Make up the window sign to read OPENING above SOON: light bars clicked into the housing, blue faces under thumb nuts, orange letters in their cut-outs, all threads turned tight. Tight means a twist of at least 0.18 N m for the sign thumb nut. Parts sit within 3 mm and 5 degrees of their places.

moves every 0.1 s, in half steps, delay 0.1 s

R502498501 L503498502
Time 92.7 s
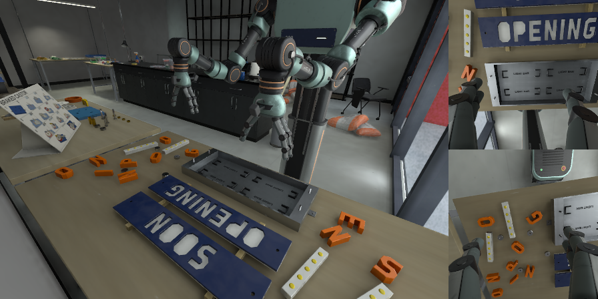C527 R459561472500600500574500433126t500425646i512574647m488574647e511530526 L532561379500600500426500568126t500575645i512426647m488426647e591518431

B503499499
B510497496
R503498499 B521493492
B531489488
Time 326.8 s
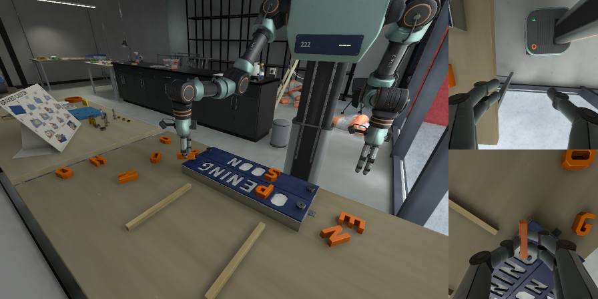C527 R468591419499600506493494600006t500489645i512513646m488512646e516534479 L631591405500600500559500580077t500548645i512454647m488454646e669543474

hold
R522498496500486500500
R549496487500470500500
R577498479500452500500
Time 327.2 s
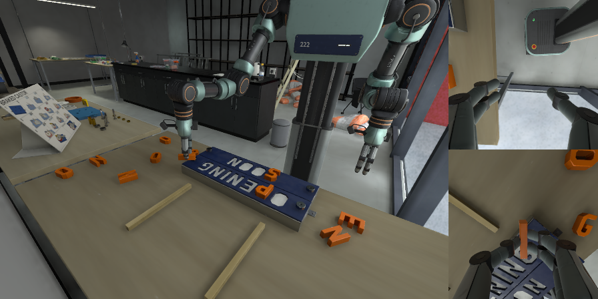C527 R471591418499600506486494599006t500489645i512513646m488512646e517535479 L630591405500600500559500580077t500548645i512454647m488454646e669543474

R593498473500438500500t500517492i500486494m500484493
R600498469500432500500
R598498469500434500500
R597500471500438500500
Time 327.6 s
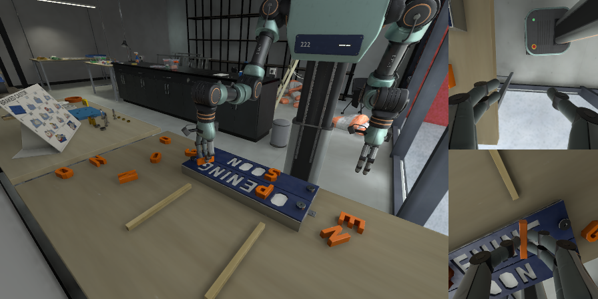C527 R490591411497600505444494583006t500488645i512513646m488512646e531540477 L631591405500600500559500580077t500548645i512454647m488454646e669543474

R589502475500446500500
R562506483500466500500
R533512491
R511510498
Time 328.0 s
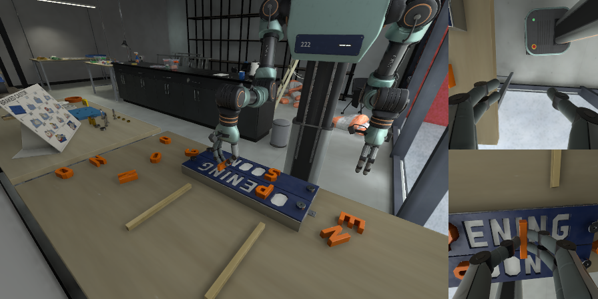C527 R506593406495600504421494560006t500488645i512512646m488512646e547542473 L631591405500600500559500580077t500548645i512454647m488454646e669543474

R502504501
hold
hold
R502520504501496503500t500520490i500483492m500482491
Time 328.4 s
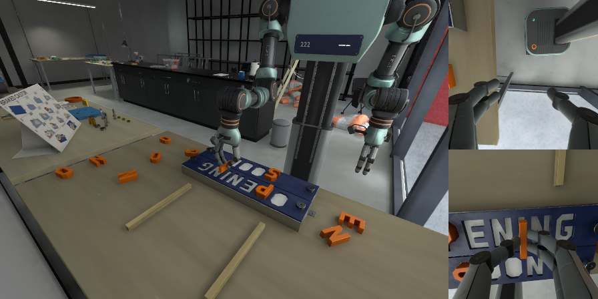C527 R506594406495600503421494561006t500488645i512512646m488512646e548542473 L631591405500600500559500580077t500548645i512454647m488454646e669543474

R504540505502492504500t500524487i500480490m500478489
R504538505502494504500t500525486i500479490
R501520503
R501516503
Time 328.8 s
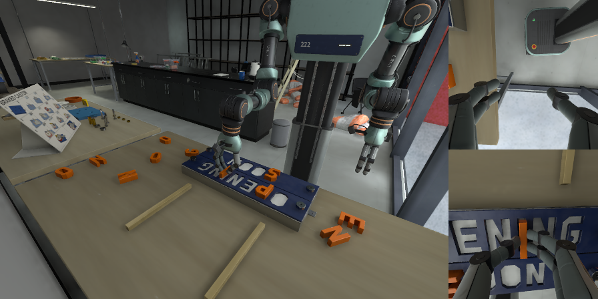C527 R507601406493600504419492558006t500489645i512512646m488511646e549542474 L631591405500600500559500580077t500548645i512454647m488454646e669543474

R502516504
R501512506
hold
hold
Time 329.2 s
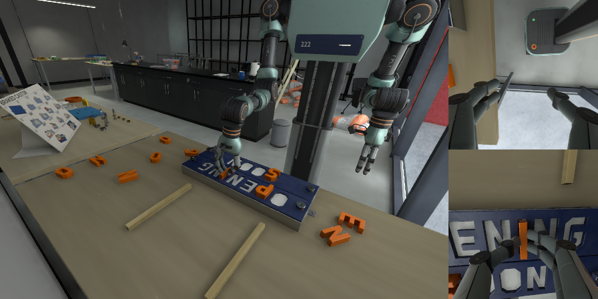C527 R507602406492600504419492558006t500489645i512512646m488511646e549542474 L631591405500600500559500580077t500548645i512454647m488454646e669543474

R501506503501500498500t500519490i500484493m500483492
R501502503t500507497i500494498m500494498
R501500503499500497500t500499500i500501500m500501500
R501500503t500498500i500502500m500502500
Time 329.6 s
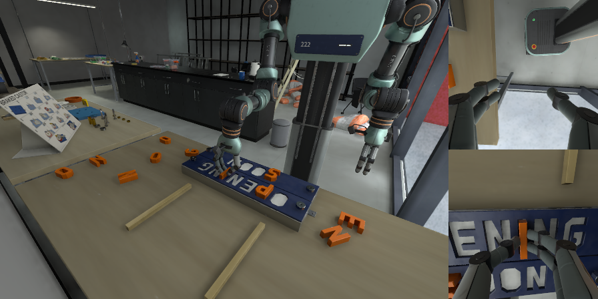C527 R507602406493600504419492558007t500488645i512513646m488512646e548542474 L631591405500600500559500580077t500548645i512454647m488454646e669543474

R501496503499500497500t500497500i500503500m500503500
R501488503t500496500i500504500m500504500
R498466506498500499500t500487500i500512500m500512500
R492450516498498499500t500479500i500520500m500520500
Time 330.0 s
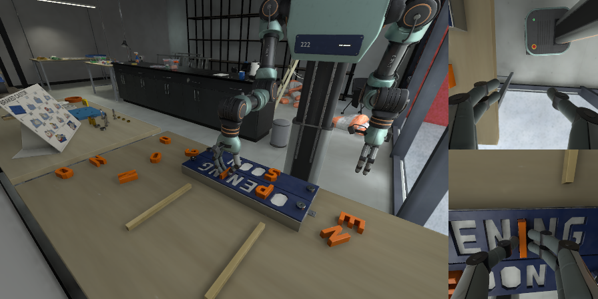C527 R507599407495600504418494558019t500481645i512518646m488518646e548543474 L631591405500600500559500580077t500548645i512454647m488454646e669543474

R469452549498490499500t500474500i500526500m500525500
R444466583499484497500t500476500i500524500m500524500
R431480603499480497500t500485500
R429492606499480497500
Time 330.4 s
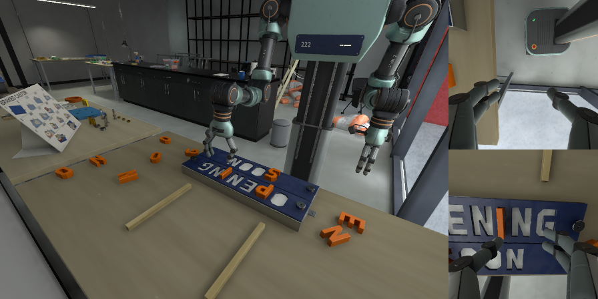C527 R498592419496600502414495550070t500455645i512544646m488542647e543545483 L631591405500600500559500580077t500548645i512454647m488454646e669543474

R430500605499480497500
R431500603498478499500
R431498603498478499500m500501500
R431502603499480497500
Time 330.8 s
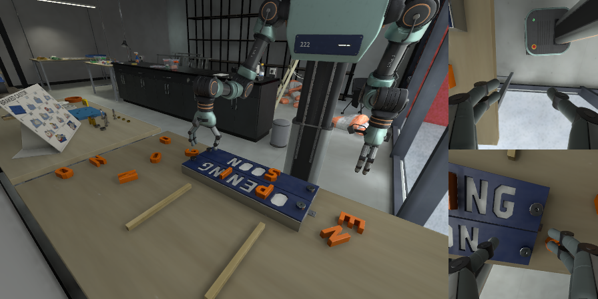C527 R483592442497600501407497536079t500451645i512548646m488547647e526544507 L630591405500600500559500580077t500548645i512454647m488454646e669543474

R435518596499480497500
R445534586501482498500
R463536559500486500500
R481532533500492500500
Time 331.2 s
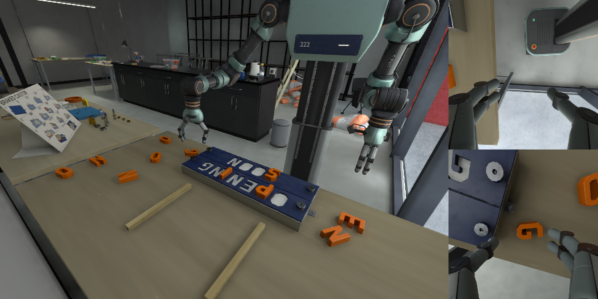C527 R470597462499600501403498522080t500451645i512548646m488548647e511533528 L630591405500600500559500580077t500548645i512454647m488454646e669543474

R495518511500496500500
hold
R503498499
hold
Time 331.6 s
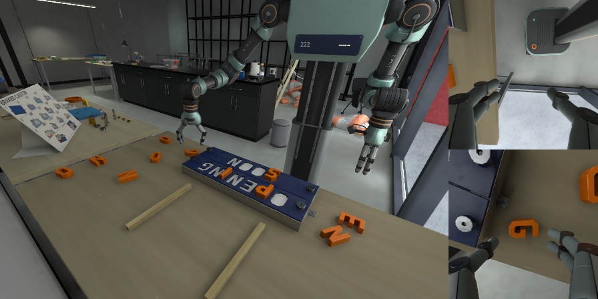C527 R468600464499600500402499520080t500451645i512548646m488548647e510531531 L631591405500600500559500580077t500548645i512454647m488454646e669543474

hold
R502506501
R502514501
R502524501
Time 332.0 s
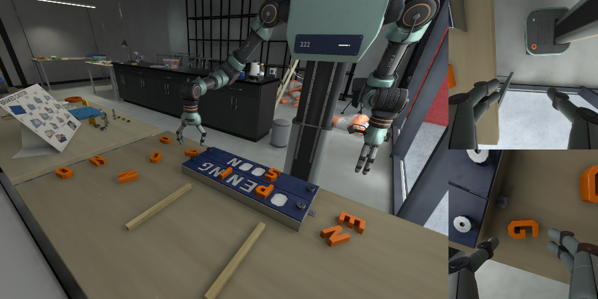C527 R468601464499600500402499520080t500451645i512548646m488548647e511531531 L630591405500600500559500580077t500548645i512454647m488454646e669543474

R500532500
R500534500
R502530501
R502522501
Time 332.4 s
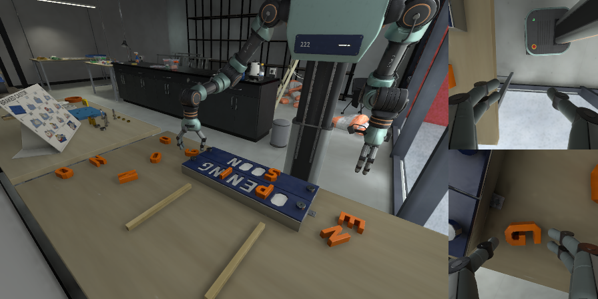C527 R467609464499600500402499520080t500451645i512548646m488548647e513534528 L630591405500600500559500580077t500548645i512454647m488454646e669543474

R500514500
hold
hold
hold
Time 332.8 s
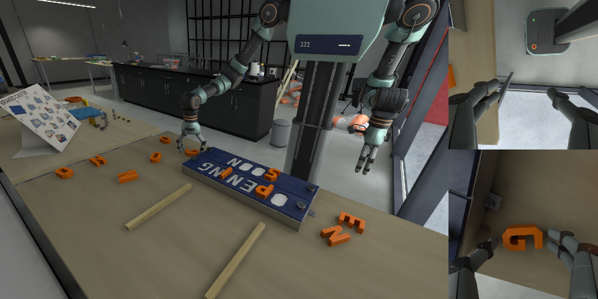C527 R467611464499600500402499520080t500451645i512548646m488548647e514536526 L630591405500600500559500580077t500548645i512454647m488454646e669543474

Rt500505500i500494500m500495500
hold
R503498499502498501500i500494500m500495500
Rt500502500i500494500m500495500
Rt500504500i500495500m500495500
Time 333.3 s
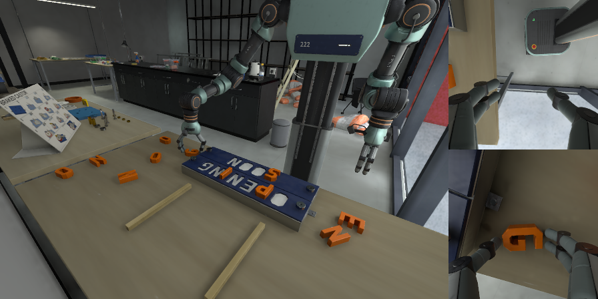C527 R467611464498600501402498519070t500456645i512543646m488543647e514536526 L630591405500600500559500580077t500548645i512454647m488454646e669543474

R503498502t500504500i500495500m500495500
Rt500505500i500495500m500495500
Rt500505500i500495500m500495500
R502498501t500501500i500500501m500499500
Rt500508499i500495500m500495499
